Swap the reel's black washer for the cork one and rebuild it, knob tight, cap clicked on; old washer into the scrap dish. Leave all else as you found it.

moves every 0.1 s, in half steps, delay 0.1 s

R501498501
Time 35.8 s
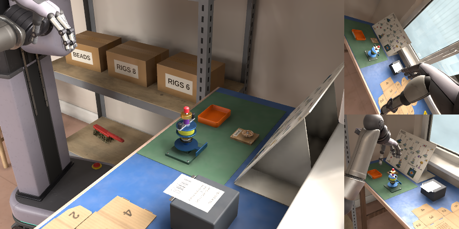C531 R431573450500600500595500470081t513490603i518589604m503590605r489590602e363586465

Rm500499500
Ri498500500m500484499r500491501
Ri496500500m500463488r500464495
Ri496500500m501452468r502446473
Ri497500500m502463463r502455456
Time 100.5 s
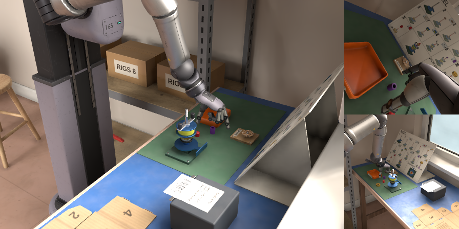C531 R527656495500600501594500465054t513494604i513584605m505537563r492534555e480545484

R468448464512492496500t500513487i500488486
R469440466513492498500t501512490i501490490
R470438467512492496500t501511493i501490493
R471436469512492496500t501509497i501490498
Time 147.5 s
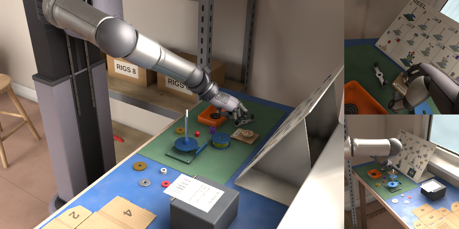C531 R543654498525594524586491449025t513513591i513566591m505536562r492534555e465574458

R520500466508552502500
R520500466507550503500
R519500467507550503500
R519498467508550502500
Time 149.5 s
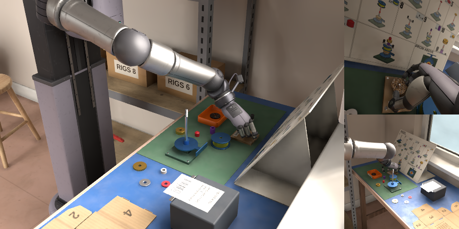C531 R553661487535593515541499409021t514516591i514563591m505536562r492534555e472584468

Rt499496500i500495500
Ri500498500
Rt500501499
Rt501506499i501496499m500500498r500500498
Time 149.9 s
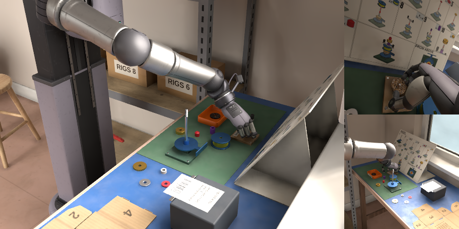C531 R553661487535593515541499409020t513514591i514558591m505536562r492534555e472584468

Rt501508498i501494498m500500497
R501494502r500500497
R501484502t500507498i501492497m500500497
R497468499500498500500m500500497r500500498e491488484
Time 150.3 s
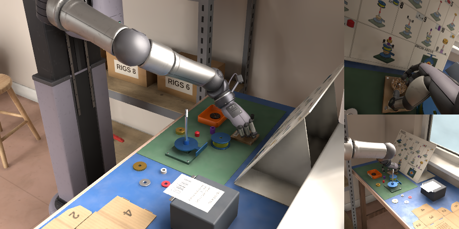C531 R553661487535593515541499409019t514516591i514559592m505536560r492534553e472584468

R481450494500494500500r500500498e481470465
R459438487501488502500m500500497r500500498e464456445
R434422478500482500500e444442427
R413414473500478500500m500500497r500501498
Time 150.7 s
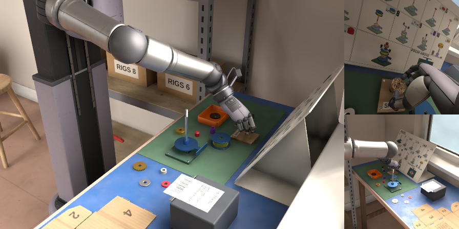C531 R551655486534593516544499410018t513517591i514559592m505536557r492534550e470580463

R400412467500476500500
R393412465500474500500
R387418464501474502500m500501499r500501498
R383422462501472502500
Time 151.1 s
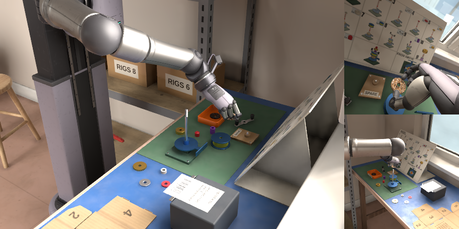C531 R536641481532593520555499416018t513517591i514559592m505536554r492535549e456568450

R381432461501472502500e347456448
R383444462500474500500e342474461
R398466469500478500500
R421484477500484500500
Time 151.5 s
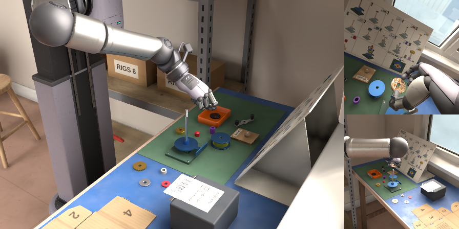C531 R517629474528593525567500426019t513517591i514559592m505537553r492535547e432560440

R452496487
hold
R493500500
hold
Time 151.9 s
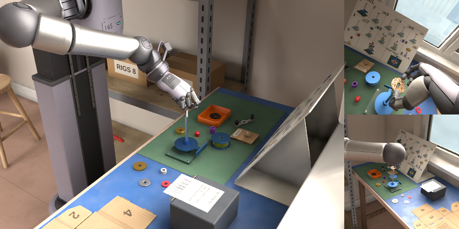C531 R507628471527593527572500430019t513517591i514559592m505537553r492535547e418560439

hold
hold
R500504500
R499510498
R499518498
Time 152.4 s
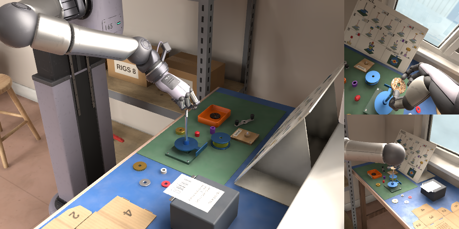C531 R507628471526593527572500430019t513517591i514559592m505537553r492535547e418560439

R500526500
R501540502
R501558502
R501574502
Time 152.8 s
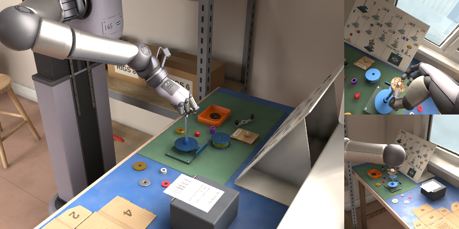C531 R506633471526593527572500430019t513517591i514559592m505537553r492535547e419562439

R501582502
R501588502
R501584502e524546503
R501570502e517542503
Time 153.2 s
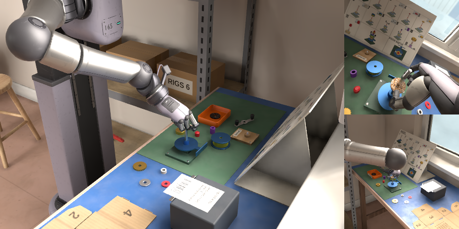C531 R506646471526593527572500430019t513517591i514559592m505537553r492535547e423568439

R501552502500498500500t500505498i501494498r500501500e509534503
R501530502t500502499i500498499r500501500
Rt500499500i500501500r500499500
Rt500497500i500502500r500499500
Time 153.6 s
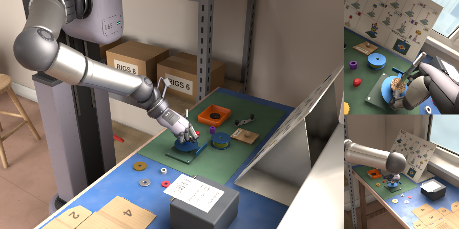C531 R506654471526593527572500431019t513517591i514559592m505537553r492536547e425574439

Rt500496500i500504500
R501500502i499505500m500500502r500500502
Rt500499500m500500505r500499504
Rt500501499r500499505
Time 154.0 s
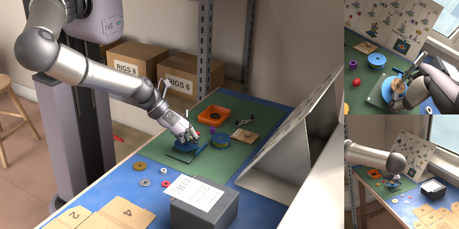C531 R507655471526593527572500431025t513513591i514563592m505537554r492535548e425574439

Ri500501500m500500505r500499505
R498492501m500500504r500500505
R496482498m500499504r500500503
R483474483r500500502
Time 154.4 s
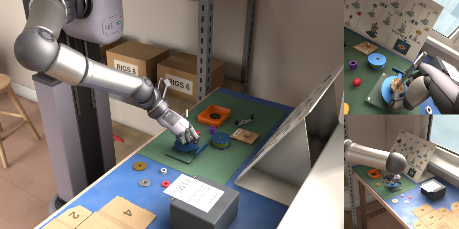C531 R506654471526593527572500431024t513514590i513565592m505537560r492534554e425574439

R464474459
R444482434t500501500i500499500
R429494415t500504500i500496499m500500499r500500499
R420504405t500501500i500499500m500501500r500500501
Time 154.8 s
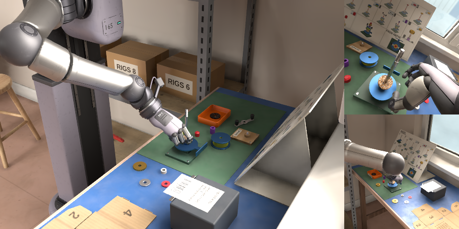C531 R500651463526593527572500431023t513514590i513564592m505536562r492534555e417570438

R417514402498500501500t500503499i500497499m500500499r500500499
R416524403t500499500i500499500m500500501r500500501
R417532404t500502499i500496499m500500499r500500499
R426534415t501500501i500501501m500500501r500500501
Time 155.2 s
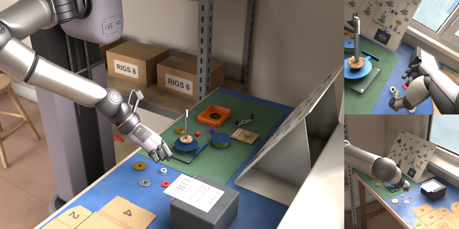C531 R487653447526593527572500431020t513517590i514561591m505536562r492534555e400569441

R441532432
R460522452t500499501
R477514474i500501500
hold
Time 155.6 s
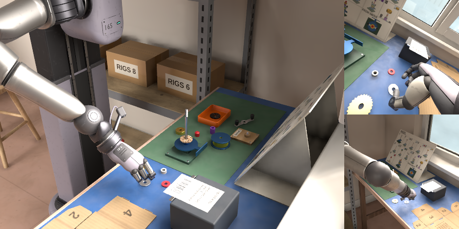C531 R477658436526593527573500431020t514517591i514562592m505536562r492534556e392570443

hold
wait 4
R502498503
hold
R504498502
